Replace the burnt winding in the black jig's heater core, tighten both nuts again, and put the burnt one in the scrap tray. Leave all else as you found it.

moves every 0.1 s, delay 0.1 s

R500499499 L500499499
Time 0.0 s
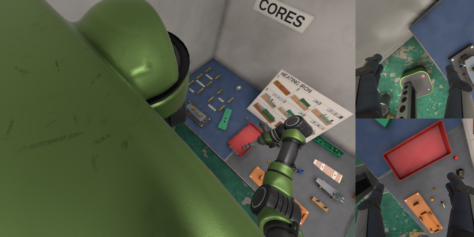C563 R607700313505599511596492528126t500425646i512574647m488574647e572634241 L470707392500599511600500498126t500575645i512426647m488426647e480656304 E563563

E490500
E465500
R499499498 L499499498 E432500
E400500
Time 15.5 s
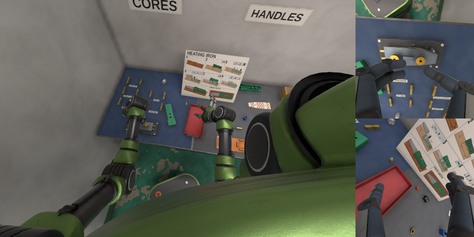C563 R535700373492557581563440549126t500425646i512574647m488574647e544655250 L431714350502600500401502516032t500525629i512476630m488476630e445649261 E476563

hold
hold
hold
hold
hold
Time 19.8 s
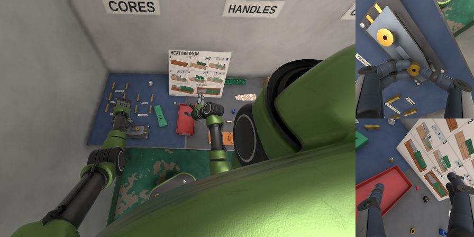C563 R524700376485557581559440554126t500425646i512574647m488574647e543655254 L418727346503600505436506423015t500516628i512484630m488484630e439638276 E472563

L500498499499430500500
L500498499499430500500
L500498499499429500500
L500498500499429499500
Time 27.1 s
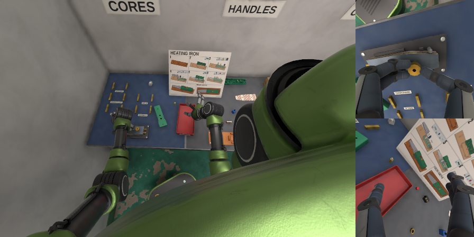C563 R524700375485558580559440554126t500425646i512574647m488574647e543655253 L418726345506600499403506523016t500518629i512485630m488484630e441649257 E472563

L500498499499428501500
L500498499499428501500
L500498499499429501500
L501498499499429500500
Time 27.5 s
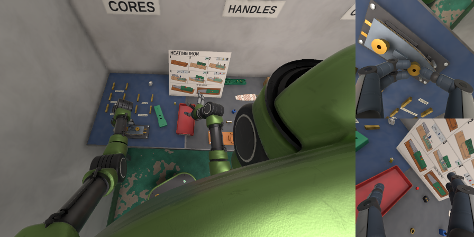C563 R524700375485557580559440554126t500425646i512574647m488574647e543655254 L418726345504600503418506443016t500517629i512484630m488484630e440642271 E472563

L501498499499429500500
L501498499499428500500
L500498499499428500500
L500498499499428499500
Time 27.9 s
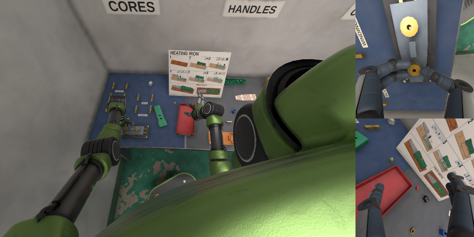C563 R524700376485557580559440554126t500425646i512574647m488574647e543655254 L418726346500600505487505401016t500517629i512485630m488484630e435632283 E472563

L500498499499428499500
L500498499500428499500
L500498499500428499500
L500498499500429499500
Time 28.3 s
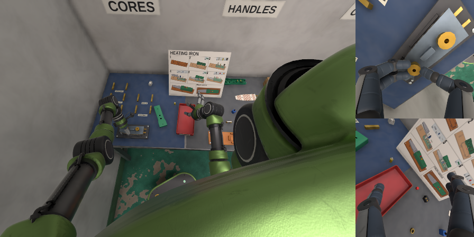C563 R524700375485558580559440554126t500425646i512574647m488574647e543655253 L418726345496600504565505424016t500517629i512485630m488484630e429631283 E472563

L500498499500429499500
L500498500501428499500
L500498500501428499500
L500498499501428499500
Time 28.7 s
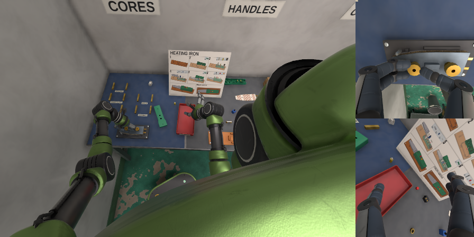C563 R524700375485558580559440554126t500425646i512574647m488574647e543655253 L418726345494600499600506496016t500517629i512484630m488484630e429641270 E472563

L499498499501428499500
L499498499501428499500
L499498499502429500500
L500498499502431500500
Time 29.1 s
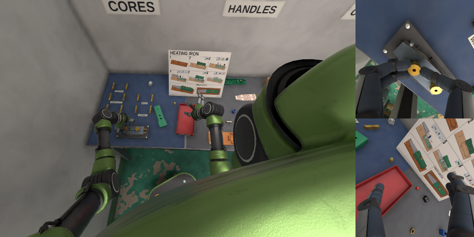C563 R524700375485558580559440554126t500425646i512574647m488574647e543655253 L418726345496600495570506571016t500517629i512485630m488484630e433648257 E472563

L500498498502435500500
L500498499502451500500
L500499500502472500500
hold
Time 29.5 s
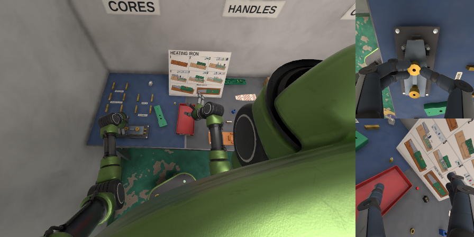C563 R524700375485558580559440554126t500425646i512574647m488574647e543655253 L418726345500600494509506599016t500517629i512485630m488484630e438652249 E472563

L500499499
Lt500494498i500504498
hold
Lt500496498i500503498m500502499
Lt500499499i500501500m500501500
L500498499501502500500t500501499i500499500m500499500
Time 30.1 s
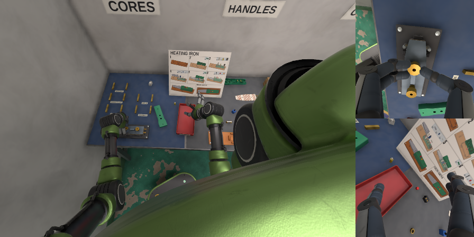C563 R524700375485558580559440554126t500425646i512574647m488574647e543655253 L418726345500600495503505600016t500518629i512485630m488484630e438652248 E472563

L500498499501505500500t500502499i500497500m500497500
L500498500500511500500t500503500i500496500m500496500
L500499499500526500500t500503500i500496500m500496500
L500499500500541500500
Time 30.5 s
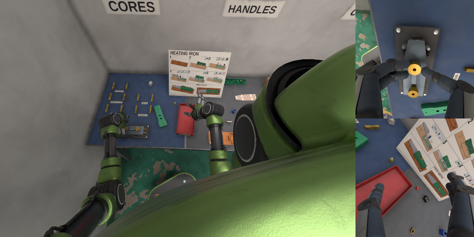C563 R524700376485557580559440554126t500425646i512574647m488574647e543655254 L418726346500600495512505599022t500521629i512482630m488481630e438652248 E472563

L501500499500556500500i500497500m500498500
L501499500501564500500
L501499500501569499500
L501498500501571499500m500499501
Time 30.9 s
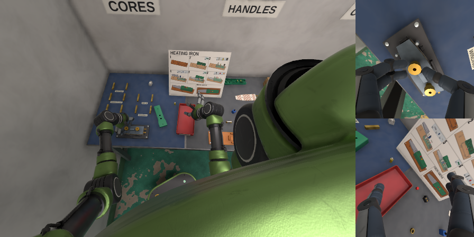C563 R524700376485557580559440554126t500425646i512574647m488574647e543655254 L418726345496600496568506573026t500522629i512479631m488479630e435650253 E472563

L501498500500571499500t500501501
L501498499500571499500
L500498498500571499500
L500498498500571499500
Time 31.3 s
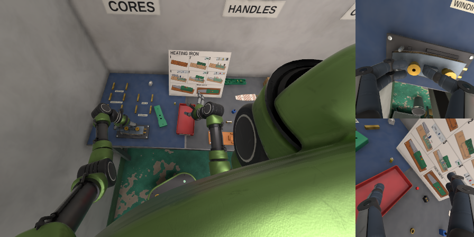C563 R524700375485557580559440554126t500425646i512574647m488574647e543655253 L419726345495600500600505498028t500523630i512478631m488478631e430643266 E472563

L500498498500571499500
L501498498499571500500
L501498498499571500500
L501499498499571500500
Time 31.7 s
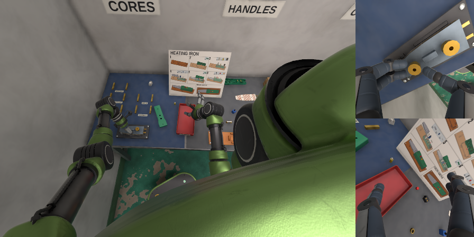C563 R524700375485557580559440554126t500425646i512574647m488574647e543655253 L418726345497600504566505425028t500523630i512478631m488478631e429634279 E472563

L500499498499571500500
L500499498500571500500
L499498498500571500500
L499498498500571500500
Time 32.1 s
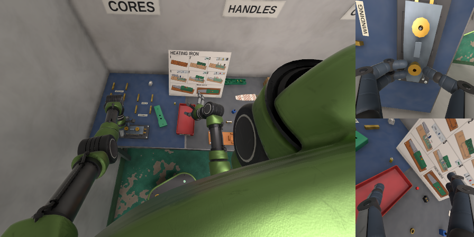C563 R524700375485558580559440554126t500425646i512574647m488574647e543655253 L418726345501600505488505401028t500523630i512478631m488478631e433630284 E472563

L499499498500571501500
L499499498500571501500
L499499498500571501500
L500499499500571501500
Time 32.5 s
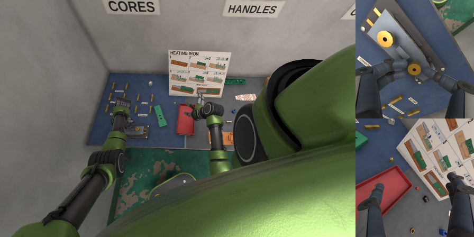C563 R524700375485557580559440554126t500425646i512574647m488574647e543655253 L418726345505600503419506442028t500523630i512478631m488478631e439639274 E472563

L500499499500571501500
L500499499501571501500
L499499499501571501500
L499500499501569500500
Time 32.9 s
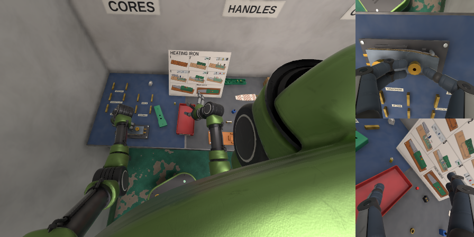C563 R524700375485557580559440554126t500425646i512574647m488574647e543655253 L418726346505600498402506521028t500523630i512478631m488478631e441647261 E472563

L500500499501567500500
L500499500501562500500
L499499500502544501500
L499499500502524501500
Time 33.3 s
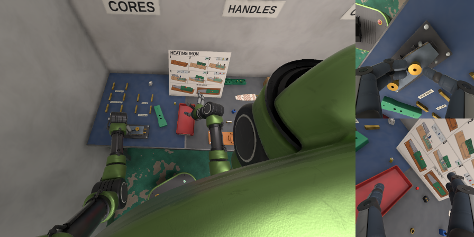C563 R524700376485557580559440554126t500425646i512574647m488574647e543655254 L418726346503600495445506583028t500523630i512478631m488478631e440652251 E472563

hold
L500499499
hold
hold
L500500499t500494500i500505500m500505500
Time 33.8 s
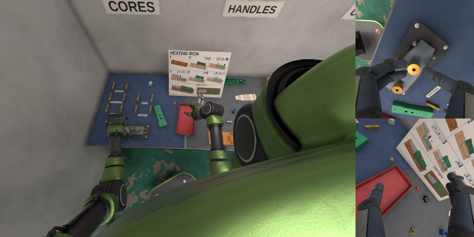C563 R524700376485557580559440554126t500425646i512574647m488574647e543655254 L418726346502600496456504590028t500523630i512478631m488478631e440652249 E472563

L501501499
L501501499500499500500i500505500m500505500
L501500498500498500500t500494500i500505500m500505500
L501500498500496500500t500500499i500501500m500505500
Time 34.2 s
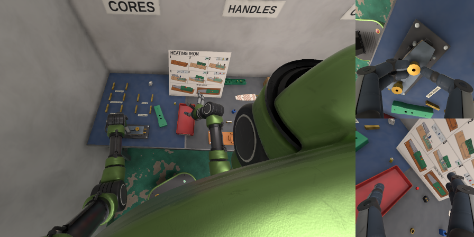C563 R524700376485557580559440554126t500425646i512574647m488574647e543655254 L418726346502600496456504589019t500518630i512482631m488483631e440652249 E472563

L501500497500491500500t500499499m500501500
L501500497499477500500t500496497i500502498m500502498
L500500498499462500500t500492496i500504498m500502498
L500500499500447500500t500490495i500505498m500504498
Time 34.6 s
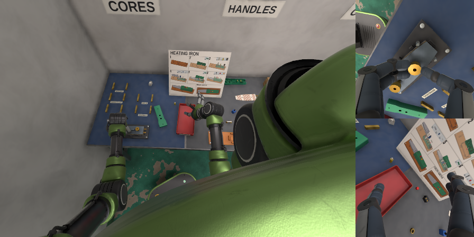C563 R524700376485557580559440554126t500425646i512574647m488574647e543655254 L418726345503600496442505581018t500519630i512484630m488485631e440652249 E472563

L500499499500437500500
L500499498500431501500
L500499498500429501500t500492496
L500499498499428501500
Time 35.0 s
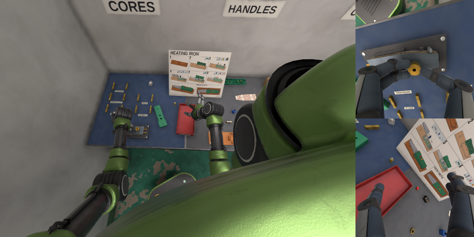C563 R524700375485558580559440554126t500425646i512574647m488574647e543655253 L418726345506600499403506523016t500518629i512484630m488485630e441649257 E472563

L500499498499428501500
L500499498499428501500
L501498498499428501500
L501498498498428500500
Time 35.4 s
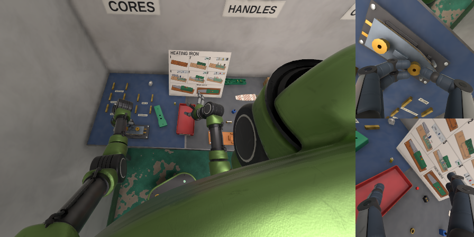C563 R524700375485557580559440554126t500425646i512574647m488574647e543655253 L418726346505600504418506443016t500518629i512484630m488485630e440642271 E472563

L501498499498429500500
L501498499498429500500
L501498499499428500500
L501498498499428500500
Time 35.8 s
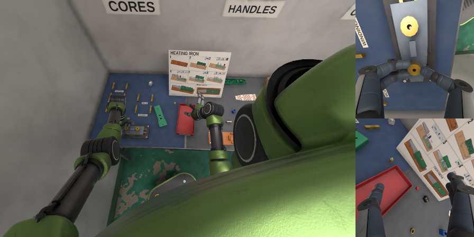C563 R524700375485557580559440554126t500425646i512574647m488574647e543655254 L418726346501600505486505401016t500518629i512484630m488485630e435631283 E472563

L501498499499428499500
L500498499500428499500
L500498499500429499500
L500498499500429499500
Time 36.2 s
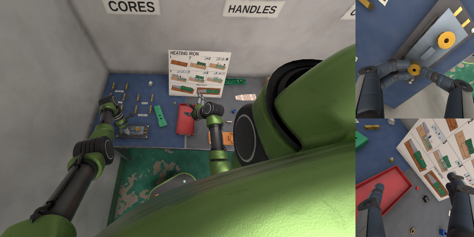C563 R524700375485557580559440554126t500425646i512574647m488574647e543655253 L418726345496600504565505424016t500518629i512484630m488485630e429631283 E472563

L500498500500429499500
L500499500500428499500
L500498500501428499500
L500498500501428499500
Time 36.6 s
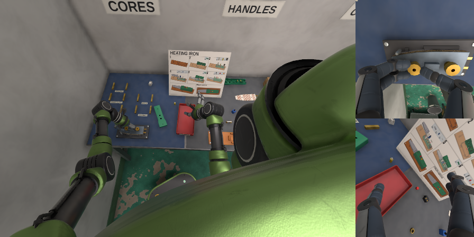C563 R524700375485557580559440554126t500425646i512574647m488574647e543655253 L418726345495600499600505496016t500518629i512484630m488485630e429640270 E472563

L499498500501428500500
L499499499501428500500
L499499499501429500500
L499499499502432500500
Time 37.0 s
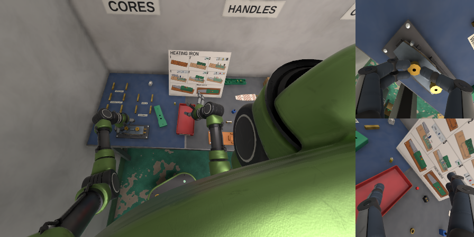C563 R524700375485558580559440554126t500425646i512574647m488574647e543655253 L418726345497600495570506572016t500518629i512484630m488485630e433649257 E472563

L499499499502435500500
L499499499502451501500
L500499499502472501500
hold
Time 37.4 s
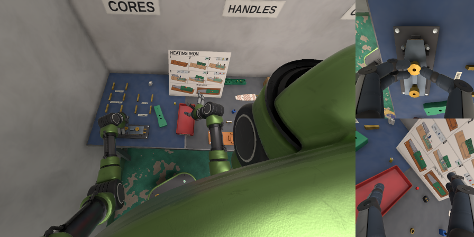C563 R524700375485558580559440554126t500425646i512574647m488574647e543655253 L418726345500600495508505599016t500518629i512484630m488485630e438652249 E472563

hold
Lt500493497i500505497m500504498
hold
Lt500495498i500504498m500502498
Lt500499500i500501500m500501500
L499499499500502500500t500501499i500499500m500499500
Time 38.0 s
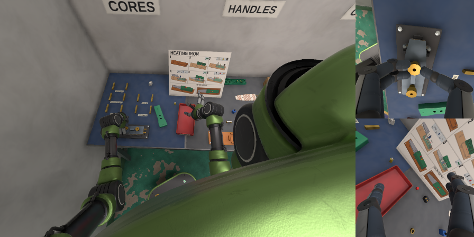C563 R524700375485557580559440554126t500425646i512574647m488574647e543655253 L418726345500600495503505600016t500518630i512484630m488485630e438652248 E472563

L500499499500505500500t500502499i500497500m500497500
L500499500500512500500t500503499i500496500m500496500
L500499500500526500500t500504500i500495500m500495500
L500499500500541500500
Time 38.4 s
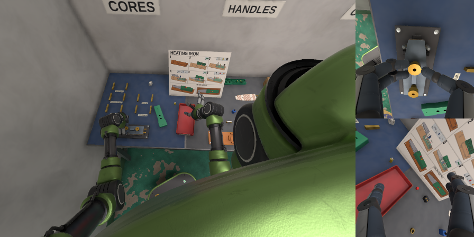C563 R524700376485557580559440554126t500425646i512574647m488574647e543655254 L418726346500600495512505599022t500521629i512481630m488482630e438652248 E472563

L501499499500555500500t500501500i500498500m500496500
L501499500501564499500
L501499500501569499500
L501498500501571499500
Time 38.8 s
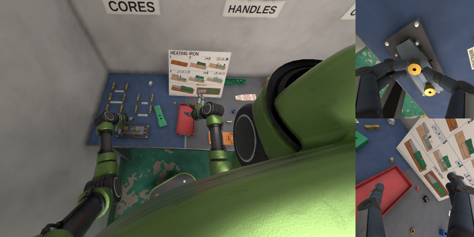C563 R524700376485557580559440554126t500425646i512574647m488574647e543655254 L419726345496600496568506573028t500523629i512478630m488478631e435650253 E472563

L501498499501571499500
L501498499500571499500
L500498498500571499500
L500498498499571499500
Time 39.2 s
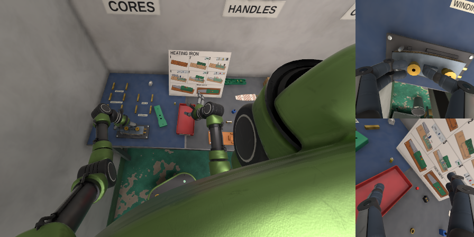C563 R524700375485557580559440554126t500425646i512574647m488574647e543655253 L419726345495600500600505498028t500523629i512478630m488478631e430644265 E472563

L500499498499571499500
L501498498499571500500
L501498498500571500500
L501498498500571500500
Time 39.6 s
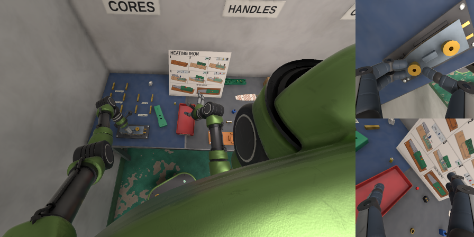C563 R524700375485558580559440554126t500425646i512574647m488574647e543655253 L418726345497600504566505425028t500523629i512478630m488478631e429634279 E472563

L500498498499571500500
L499498498499571500500
L499499498499571500500
L499499498500571500500
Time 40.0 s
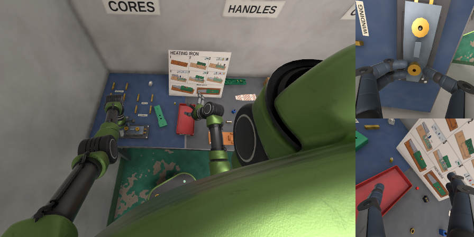C563 R524700375485557580559440554126t500425646i512574647m488574647e543655253 L418726345501600505489505401028t500523629i512478630m488478631e433630284 E472563

L500499498500571500500
L500499498500571501500
L499499499500571501500
L499499499500571501500
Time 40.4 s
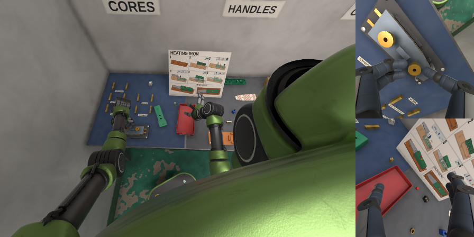C563 R524700375485557580559440554126t500425646i512574647m488574647e543655253 L418726345505600503419505442028t500523629i512478630m488478631e439639275 E472563

L499499499500571501500
L500499499501571500500
L500500499501571500500
L500500499501570500500
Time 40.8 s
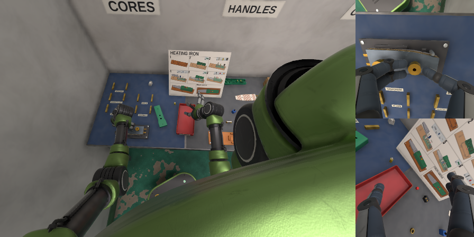C563 R524700375485557580559440554126t500425646i512574647m488574647e543655253 L418726346506600498402506521028t500523629i512478630m488478631e441647261 E472563

L500499499501567500500
L500499500502562500500
L499499500502544501500
L499499500502524501500
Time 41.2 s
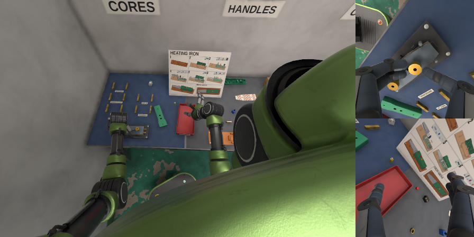C563 R524700376485557580559440554126t500425646i512574647m488574647e543655254 L418726346503600495445506583028t500523629i512478630m488478631e440652251 E472563

hold
hold
hold
hold
L500500499t500495500i500505500m500505500
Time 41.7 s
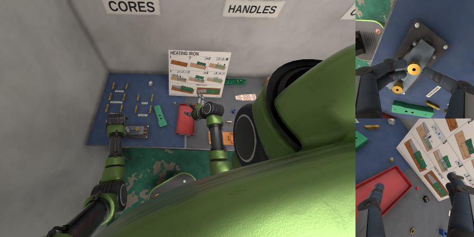C563 R524700376485557580559440554126t500425646i512574647m488574647e543655254 L418726346502600496456504590028t500523629i512478630m488478631e440652249 E472563

L500501499500499500500
L500501498i500505500m500505500
L500500498500498500500t500495500i500505500m500505500
L500499498500496500500t500500501i500505500m500505500
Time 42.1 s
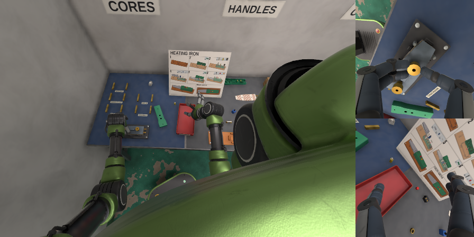C563 R524700376485557580559440554126t500425646i512574647m488574647e543655254 L418726346502600496455504589019t500518629i512483630m488483631e440652249 E472563

L500499498500491500500t500501500i500501500m500505500
L501500498500477500500t500498499i500501499m500500499
L501500498500462500500t500494497i500502498m500501498
L500500499499447500500t500491496i500504498m500502498
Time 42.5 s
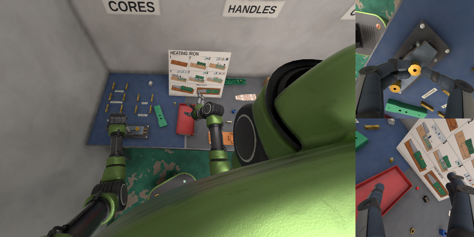C563 R524700376485557580559440554126t500425646i512574647m488574647e543655254 L418726345503600496442505581017t500519630i512485631m488485631e440652249 E472563

L500499499499437500500t500493497i500503499
L500499499500431501500t500493496i500503499
L500499498500429501500t500493496i500504498m500504499
L500499498500429501500t500492496
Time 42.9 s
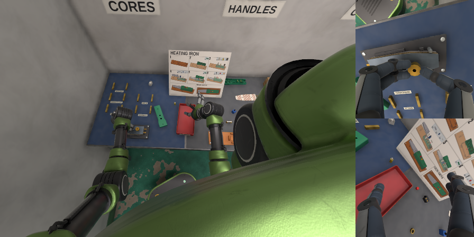C563 R524700375485558580559440554126t500425646i512574647m488574647e543655253 L418726345506600499403506522015t500517629i512485630m488485630e441649257 E472563

L500499498499429501500
L500499499499429501500i500505498
L501499499498429501500
L501498499499429500500
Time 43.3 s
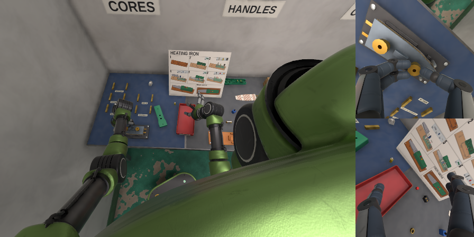C563 R524700375485557580559440554126t500425646i512574647m488574647e543655254 L418726345504600503418505443015t500517629i512485630m488485630e440642271 E472563

L501498498499429500500
L501498498499428500500
L501498498499428499500
L501498499499429499500
